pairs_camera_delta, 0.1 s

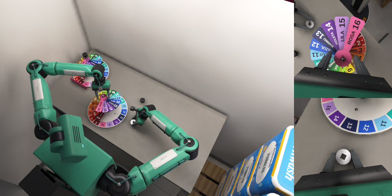R -98 171 1497, -54 44 72, 3 -85 53, 42. L -295 -9 1407, 1 74 68, -100 2 -1, 64. Base. Camera 1371, -1 -54 -84

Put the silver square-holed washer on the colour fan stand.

R: position x=-1 y=-7 z=-10 rotation rx=+0.1 ry=+0.0 rz=+0.0 grip=-6 | L: position x=+0 y=-1 z=+0 | base forward=+0 left=+0 turn_left=+0.0
